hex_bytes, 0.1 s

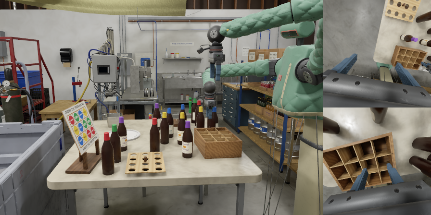R 336 445 1847, 0 100 0, -8 0 100, 55. L 269 121 1347, 0 100 0, -4 0 100, 110. Base. Camera 667, 0 20 98, 100 1 0

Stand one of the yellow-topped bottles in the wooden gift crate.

92284E72A80080080080B804800802800800800000800800800
